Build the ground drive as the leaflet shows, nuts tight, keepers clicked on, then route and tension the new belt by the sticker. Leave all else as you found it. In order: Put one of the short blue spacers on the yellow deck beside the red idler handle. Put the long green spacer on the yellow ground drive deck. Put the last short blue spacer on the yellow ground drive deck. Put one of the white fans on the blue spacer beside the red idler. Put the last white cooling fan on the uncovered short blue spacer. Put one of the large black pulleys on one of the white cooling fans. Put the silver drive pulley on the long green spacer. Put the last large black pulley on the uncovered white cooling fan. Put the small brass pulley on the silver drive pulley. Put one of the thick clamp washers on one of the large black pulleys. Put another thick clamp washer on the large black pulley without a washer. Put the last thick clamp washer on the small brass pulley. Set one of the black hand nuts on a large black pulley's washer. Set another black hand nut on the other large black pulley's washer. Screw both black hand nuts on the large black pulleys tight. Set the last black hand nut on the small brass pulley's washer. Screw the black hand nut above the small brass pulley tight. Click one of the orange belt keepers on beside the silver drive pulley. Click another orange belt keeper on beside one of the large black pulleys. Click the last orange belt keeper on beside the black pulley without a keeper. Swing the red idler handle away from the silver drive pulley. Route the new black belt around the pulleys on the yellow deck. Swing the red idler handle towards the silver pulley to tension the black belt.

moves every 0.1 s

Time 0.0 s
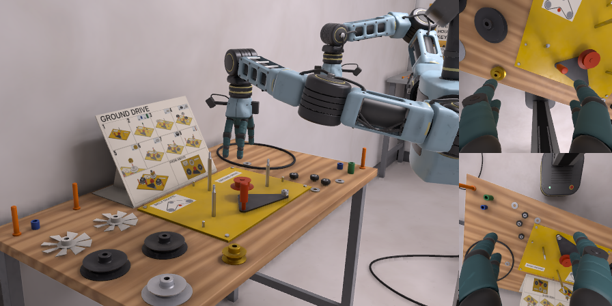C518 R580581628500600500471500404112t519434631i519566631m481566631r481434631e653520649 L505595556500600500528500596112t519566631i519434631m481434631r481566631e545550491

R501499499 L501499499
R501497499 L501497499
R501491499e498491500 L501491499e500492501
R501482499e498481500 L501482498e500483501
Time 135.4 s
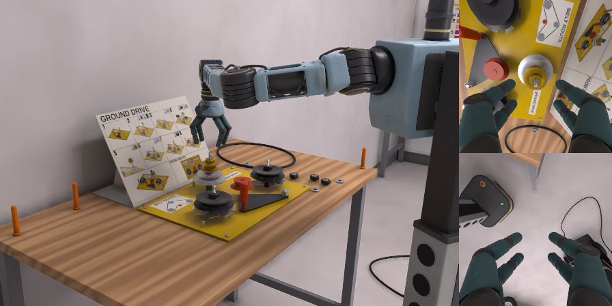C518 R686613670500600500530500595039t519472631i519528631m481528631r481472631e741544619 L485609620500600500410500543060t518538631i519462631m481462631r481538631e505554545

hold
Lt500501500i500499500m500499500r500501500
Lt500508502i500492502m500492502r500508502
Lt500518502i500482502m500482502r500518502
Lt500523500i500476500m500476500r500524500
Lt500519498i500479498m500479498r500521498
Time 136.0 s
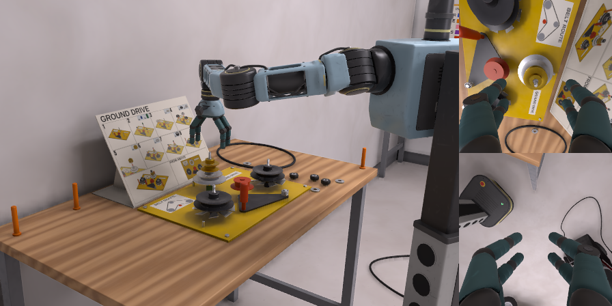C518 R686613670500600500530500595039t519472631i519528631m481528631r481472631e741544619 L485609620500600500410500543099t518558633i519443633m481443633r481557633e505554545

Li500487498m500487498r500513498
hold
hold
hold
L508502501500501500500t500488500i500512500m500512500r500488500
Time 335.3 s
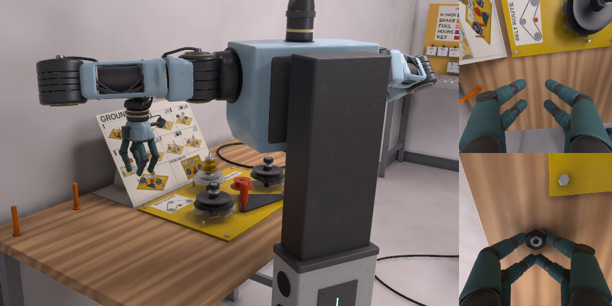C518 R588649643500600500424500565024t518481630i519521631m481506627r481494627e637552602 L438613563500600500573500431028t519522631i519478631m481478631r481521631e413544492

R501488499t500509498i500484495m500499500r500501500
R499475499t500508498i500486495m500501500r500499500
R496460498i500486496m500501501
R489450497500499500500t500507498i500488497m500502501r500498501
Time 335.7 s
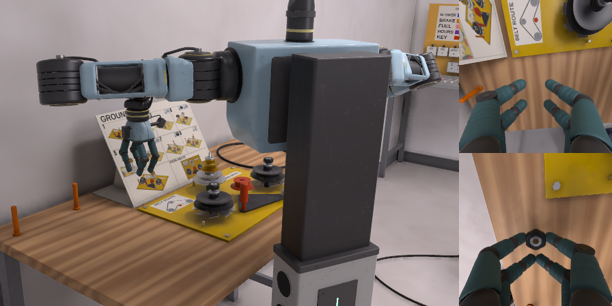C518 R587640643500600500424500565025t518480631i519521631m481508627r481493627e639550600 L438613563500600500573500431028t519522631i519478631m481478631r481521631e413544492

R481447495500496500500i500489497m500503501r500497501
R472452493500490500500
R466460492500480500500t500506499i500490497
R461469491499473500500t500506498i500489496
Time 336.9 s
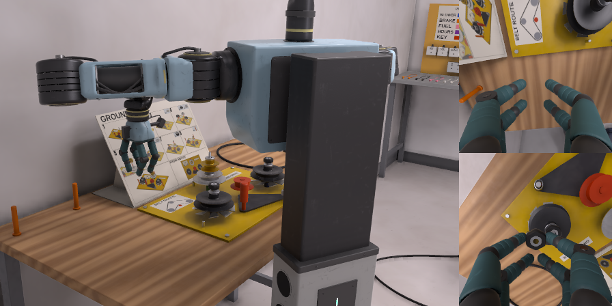C518 R540615634501600500402501478026t518480631i519522631m481511628r481490628e616546617 L438613563500600500573500431028t519522631i519478631m481478631r481521631e413544492

R443490486500467501500t500508498i500487496m500498499r500502499e449498516
R442490486500468501500t500510497i500482494m500493497r500506497
R442491486500468501500t500511497i500481494m500492497r500508497
R442490486500467501500i500482494m500495498r500505498
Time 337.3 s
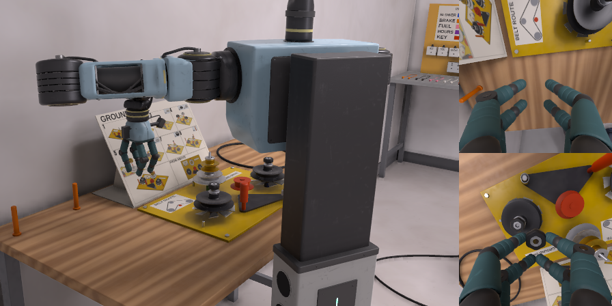C518 R523613630500600500415500447025t518480631i519521631m481507627r481493626e598546622 L438613563500600500573500431028t519522631i519478631m481478631r481521631e413544492

R443490486500467501500t500510497i500484495m500499500r500501500
R444490486500467501500t500508498i500487496m500501501r500499501
R443489486500467501500t500506499i500489497m500504502r500496502e442497493
R443490486501467501500t500505499i500491498m500505502r500495502e442496489
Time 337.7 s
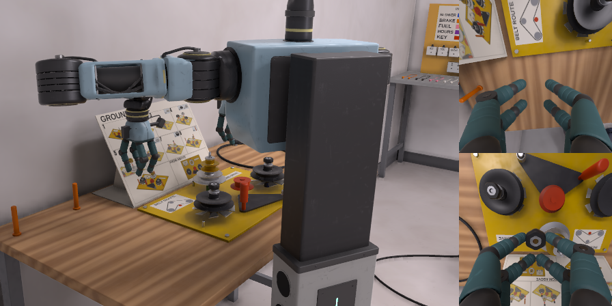C518 R500609625501600499447500415026t518479631i519521631m481509628r481492628e578546622 L438613563500600500573500431028t519522631i519478631m481478631r481521631e413544492

R443490486501468501500t500504499i500493498m500506502r500494502e443495485
R446492487501468501500t500504499i500495499m500506502r500494502 Le500502501
R450494488500469501500t500503499m500505501
R461500491500475501500r500497501
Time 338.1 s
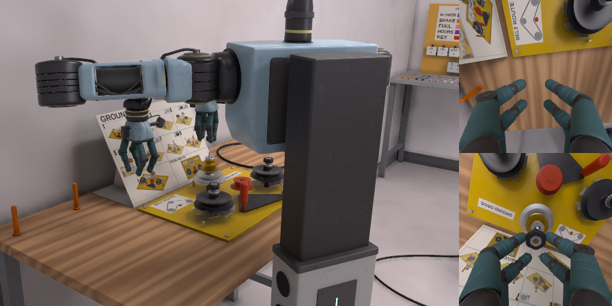C518 R481607621501600499482500402027t518479631i519522631m481515630r481486630e559544617 L438613563500600500573500431028t519522631i519478631m481478631r481521631e413544492

R476510494t500505499i500492498m500499500r500501500
R489512497501494501500t500508498i500488496m500494498r500505498
R497509500t500511496i500483494m500489496r500510496
Rt500509497i500485495m500492497r500508497
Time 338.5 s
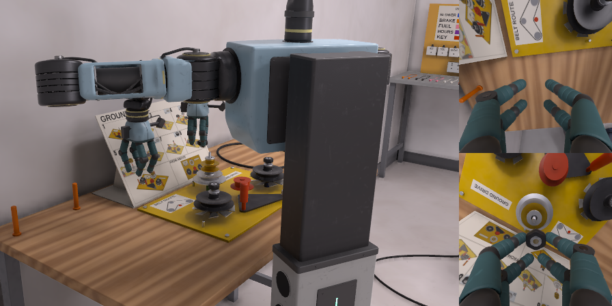C518 R476610620501600500491500400025t518480631i519521631m481511628r481490628e552546613 L438613563500600500573500431028t519522631i519478631m481478631r481521631e413544492

Rt500507497i500488496m500499499r500502499
Rt500505499i500491498m500504502r500496502
Rt500504499i500493498m500506502r500494502
Rt500505499i500491497m500503501r500496501
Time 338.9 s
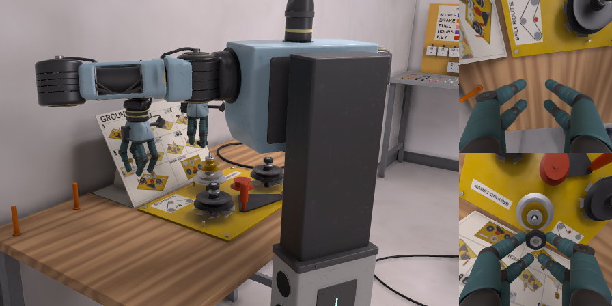C518 R476610620500600500491500400026t518480631i519522631m481512629r481489629e552546613 L438613563500600500573500431028t519522631i519478631m481478631r481521631e413544492

hold
Rt500507498i500489496m500498499r500502499
Rt500510497i500485495m500495498r500506498
Rt500511496i500483494m500493497r500508497
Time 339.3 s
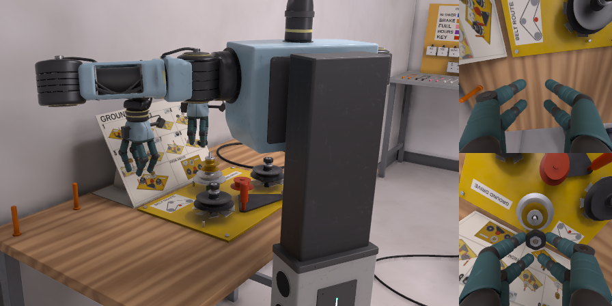C518 R476610621500600500491500400025t518480631i519521631m481510628r481491628e552546613 L438613563500600500573500431028t519522631i519478631m481478631r481521631e413544492

hold
Rt500510497i500485495m500498499r500502499
R503499499t500508498i500486496m500500501r500499501
Rt500507498i500487496m500501501r500498501
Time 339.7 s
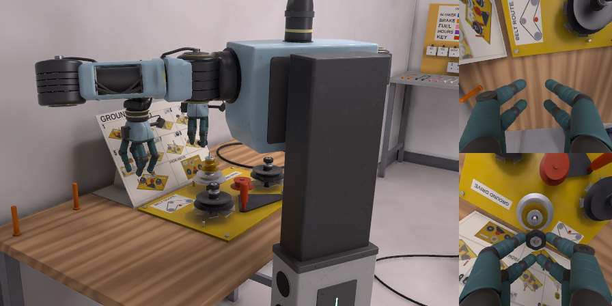C518 R476610620500600500491500400025t518480631i519521631m481508627r481493627e552546613 L438613563500600500573500431028t519522631i519478631m481478631r481521631e413544492

Ri500488496m500502501r500497501
Rt500506499i500490497m500503501r500497501
Rt500505499i500491498m500504501r500496501
hold
R502500500i500492498m500503501
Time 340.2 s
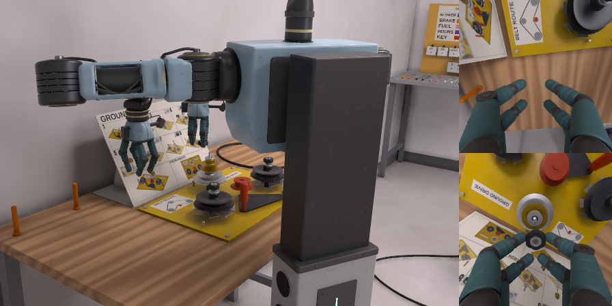C518 R476610620500600500491500400026t518479631i519521631m481511628r481489628e552546613 L438613563500600500573500431028t519522631i519478631m481478631r481521631e413544492

R507502500i500491497m500501500
R513504500t500507498i500489497m500498500r500502500
R516506499t500508498i500487496m500496499r500504499
R516508499t500509497i500486495m500495498r500505498
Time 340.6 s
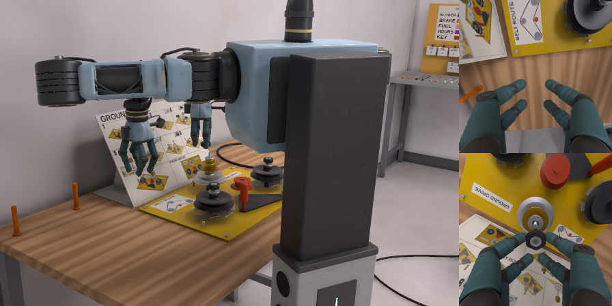C518 R479611620500600500491500400025t518480631i519521631m481511628r481490628e555546615 L438613563500600500573500431028t519522631i519478631m481478631r481521631e413544492

R511508499t500508497i500488496m500498499r500502499
R506508500t500506498i500490497m500502501r500498501
R503508500t500504499i500492498m500505502r500495502
R502509500t500505499i500491497m500504501r500496501
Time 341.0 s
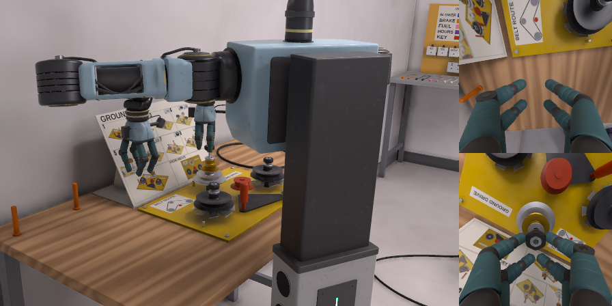C518 R482614620500600500491500400025t518480631i519521631m481510628r481490628e557548616 L438613563500600500573500431028t519522631i519478631m481478631r481521631e413544492

R502510499t500506498i500490497m500501500r500499500
R502509499t500507498i500489496m500498499r500502499
R501506499t500510497i500485495m500494498r500506498
Rt500512497i500482494m500492497r500508497
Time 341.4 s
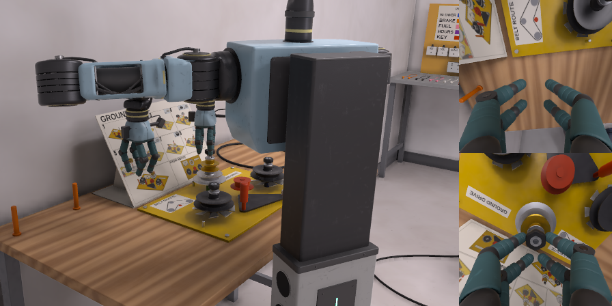C518 R482618620500600500491500400025t518480631i519521631m481510628r481490628e557549615 L438613563500600500573500431028t519522631i519478631m481478631r481521631e413544492

R501501500
Rt500510497i500484495m500498499r500502499
Rt500507498i500488496m500502501r500498501
Rt500505499i500491498m500505502r500495502
R501501500500508500500t500503499i500493498m500507502r500493502
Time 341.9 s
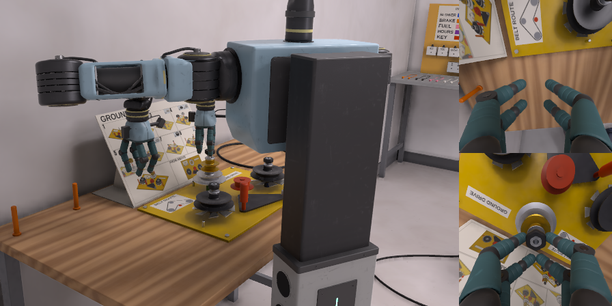C518 R482618620500600500491500400025t519480631i519521631m481509628r481492628e557549615 L438613563500600500573500431028t519522631i519478631m481478631r481521631e413544492

R502501502500522500500i500494498m500507502r500493502
R503501504500539500500t500502500i500495499m500506502r500494502
R504501506500553501500t500506499i500491498m500499500r500501500
R506501506500562501500t500510497i500485495m500491497r500509497e503502502
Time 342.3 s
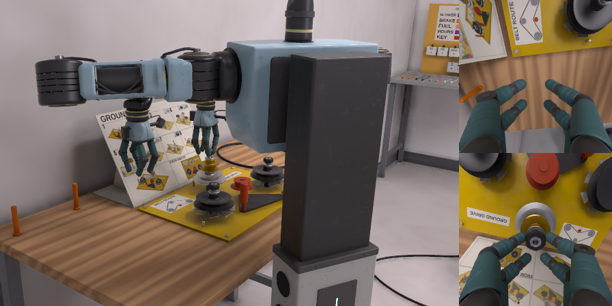C518 R482618622501600500455500411026t518479631i519521631m481515630r481486630e558550616 L438613563500600500573500431028t519522631i519478631m481478631r481521631e413544492

R507500506500567501500t500516494i500477491m500483492r500517492e505500503
R508500505500568500500t500513495i500480493m500489495r500511495e507499503
R509500503500568500500t500509497i500485495m500498499r500502499e507502503
R509500502500568500500t500507498i500488496m500503501r500497501e507502503
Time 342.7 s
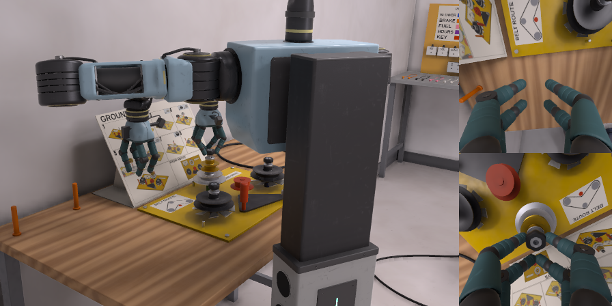C518 R484618623500600500405500469024t518481631i519521631m481507627r481494626e560550617 L438613563500600500573500431028t519522631i519478631m481478631r481521631e413544492

R510500500500568500500t500505499i500490498m500505502r500495502e508500504
R510500498500568500500i500491498
R510500496500568500500t500507498i500490497m500502501r500498501
R508500495499568500500i500489497
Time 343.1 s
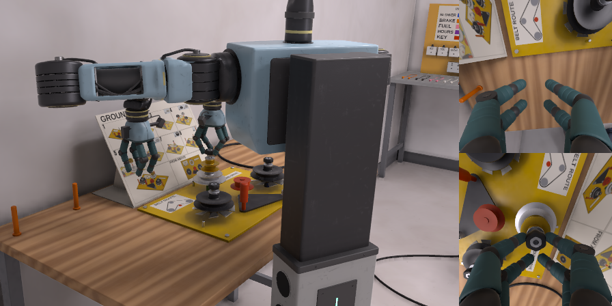C518 R487618623500600500412500547025t518480631i519521631m481511628r481490628e563551618 L438613563500600500573500431028t519522631i519478631m481478631r481521631e413544492

R507500494499568500500m500499500r500501500e507501502
R506500492500568500500
R505500491500568500500
R503500491500568500500
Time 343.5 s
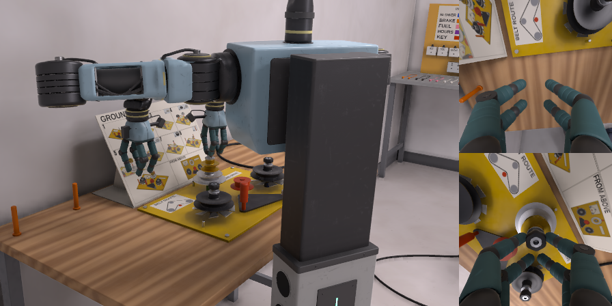C518 R489618621499600500473500596025t518480631i519521631m481510628r481491628e565551619 L438613563500600500573500431028t519522631i519478631m481478631r481521631e413544492

R502500491499568500500t500506498i500490497m500501500r500499500e498504499
R500500491499568500500t500505499i500491498m500502501r500498501e495503498
R498500491499568500500m500503501r500497501e495501498
R496500492500568500500m500502501r500498501
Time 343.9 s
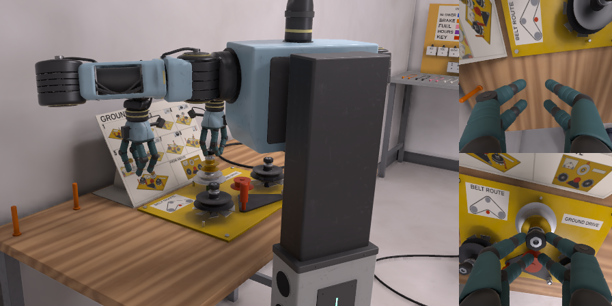C518 R488618618499600500551501586025t518480631i519522631m481511629r481489629e565552618 L438613563500600500573500431028t519522631i519478631m481478631r481521631e413544492

R495500493500568500500m500501500
R495500495500557500500t500503499i500495499
R497500496499538500500t500500499i500501500m500499500r500501500
R499501498499519500500t500498500i500502500m500502500r500499500
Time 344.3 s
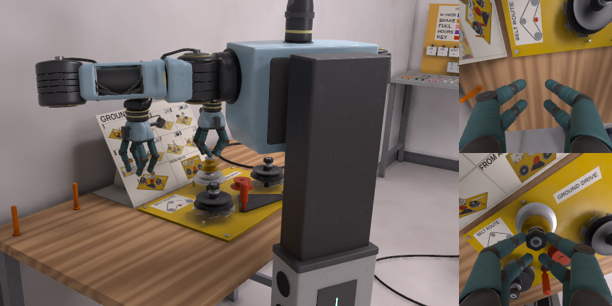C518 R486618617499600500594500535027t518480631i519522631m481512629r481488629e563554618 L438613563500600500573500431028t519522631i519478631m481478631r481521631e413544492

Rt500496500i500504500m500504500r500496500
R501500499t500492500i500507500m500511501r500488501
Rt500494500m500512501r500488501
Rt500497500i500502500m500510502r500489502
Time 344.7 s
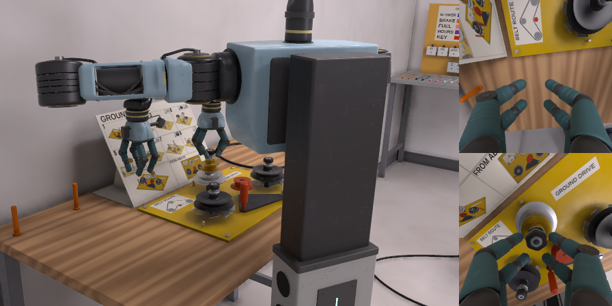C518 R486618616500600500596501529040t518473631i519528631m481520630r481480630e563554617 L438613563500600500573500431028t519522631i519478631m481478631r481521631e413544492

Ri500499500
R502499499500497500500i500498500m500504501r500496501
R505498499500484500500
R508498499500468500500e506494503
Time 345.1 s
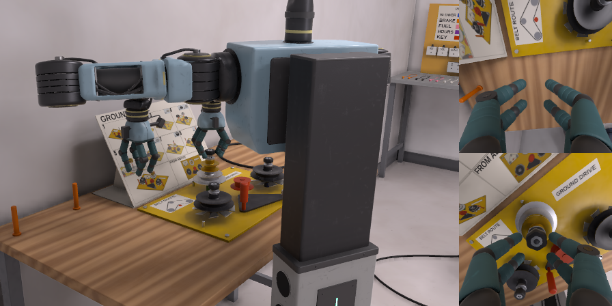C518 R486618616500600499594501534039t518472631i519528631m481526631r481474631e563554617 L438613563500600500573500431028t519522631i519478631m481478631r481521631e413544492

R510499502501450500500
R510499505501438500500
R508499508500430500500
R507499510500428500500e504496502
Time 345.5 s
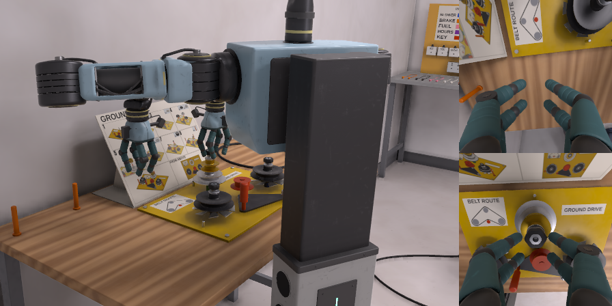C518 R489618617500600500553500585039t518472631i519528631m481527631r481474631e565552619 L438613563500600500573500431028t519522631i519478631m481478631r481521631e413544492

R504500511500427500500e503495501
R502500511500427500500e500495500
R499500510500426500500e497497499
R497499509500426500500e495497498
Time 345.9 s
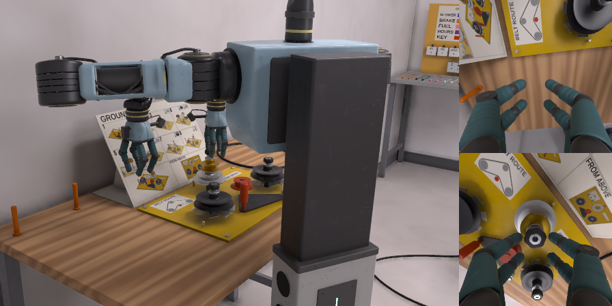C518 R490618621500600500469500595039t518472631i519528631m481527631r481474631e566551619 L438613563500600500573500431028t519522631i519478631m481478631r481521631e413544492

R494499509500426501500
R492499507500427501500
R491500505500427501500
R490499502501427500500e487499494
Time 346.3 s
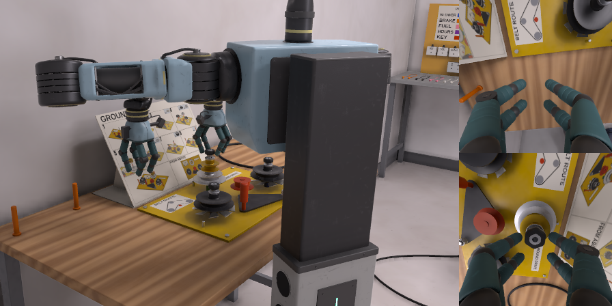C518 R487618624500600499407500538039t518472631i519528631m481527631r481474631e563551618 L438613563500600500573500431028t519522631i519478631m481478631r481521631e413544492

R490499500501426500500e488497494
R490499497501426501500e488497495
R491499495500426501500e488498495
R492499493500426500500
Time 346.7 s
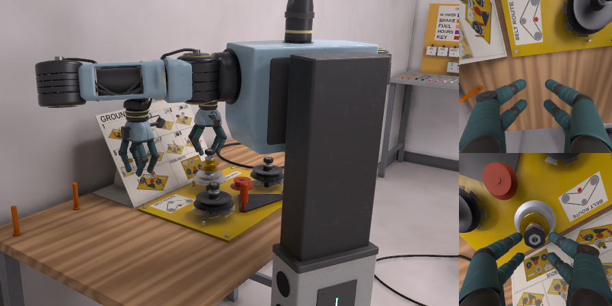C518 R483618624500600500412499453039t518472631i519528631m481527631r481474631e559550616 L438613563500600500573500431028t519522631i519478631m481478631r481521631e413544492

R494500491501427500500
R496500489501427500500
R498500488500427501500e496499498
R500499488500426501500
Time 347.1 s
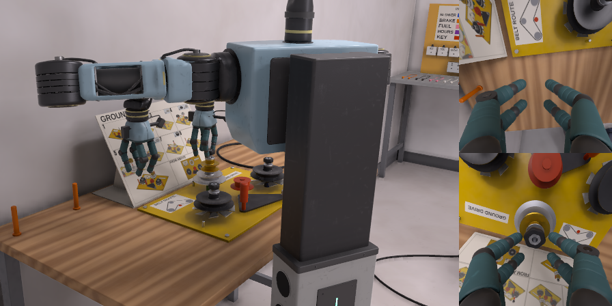C518 R481618621500600500468500405039t518472631i519528631m481527631r481474631e557550615 L438613563500600500573500431028t519522631i519478631m481478631r481521631e413544492

R503499489500426500500
R505499489501428500500t500505500i500495500m500495500r500505500
R506499491500435500500e502498501
R507499492500446500500t500505500i500495500m500495500r500505500e503497502
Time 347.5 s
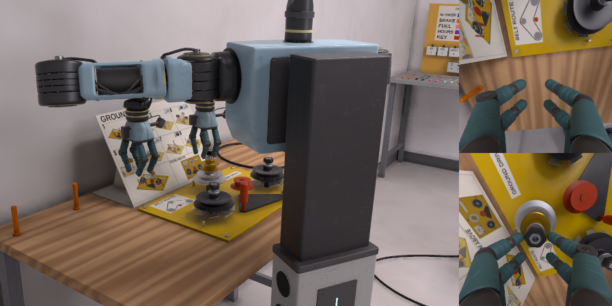C518 R481618617500600500559500419032t518476631i519524631m481524631r481477631e557550615 L438613563500600500573500431028t519522631i519478631m481478631r481521631e413544492

R506500495500465500500t500505500i500495500m500495500r500505500
R504500497t500507498i500488497m500489497r500511497
Rt500522491i500468485m500469485r500531485
Rt500533481i500453467m500457469r500544468
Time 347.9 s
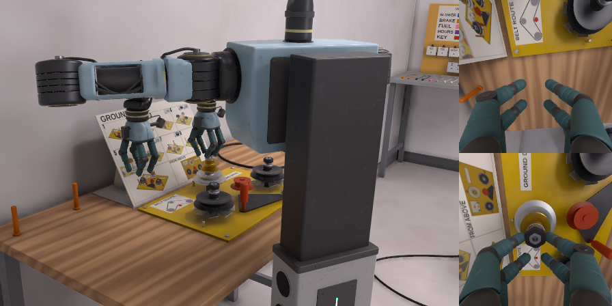C518 R483618616500600500581500441026t519479631i519521631m481511628r481489628e558549616 L438613563500600500573500431028t519522631i519478631m481478631r481521631e413544492

Rt500532482m500466474r500534473
Rt500529485i500457473m500475483r500525482
R501499500500508501500t500525489i500461478m500480488r500520487
R499499501500522501500t500524490i500463480m500481489r500519489
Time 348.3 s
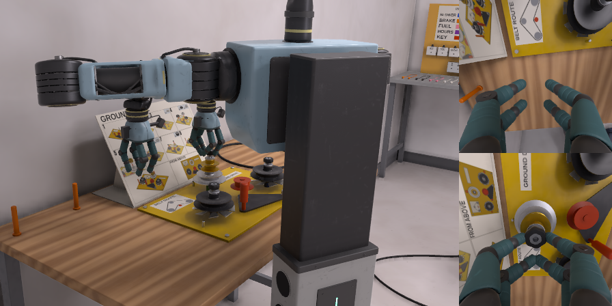C518 R482618616500600500580500439024t518480630i519520631m481505625r481495625e558549616 L438613563500600500573500431028t519522631i519478631m481478631r481521631e413544492

R497499504500540500500t500523491i500464481m500482490r500518490
R496499506500554500500t500522491i500466483m500484491r500516491
R497499508500564500500t500521492i500468485m500486493r500515492e494500497
R499499510500568500500t500519493i500471487m500488494r500512493e496499498
